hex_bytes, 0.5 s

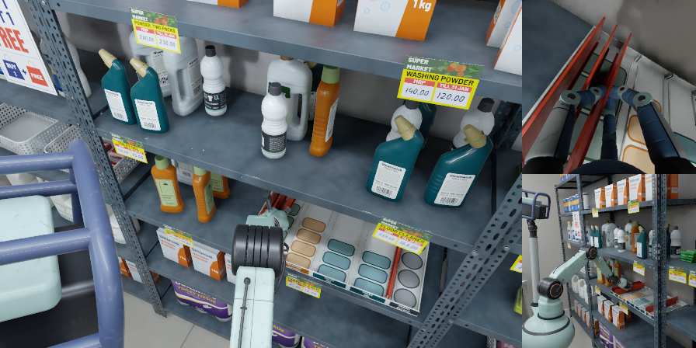R 72 1020 866, 29 55 78, 92 7 -39, 1, tips 0 -11 147, 6 4 146, -6 4 146. Base. Camera 1071, 0 69 72, 100 0 0

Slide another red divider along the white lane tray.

8F37FC75B75F7E477EFFF800800800800800800800800800800800800
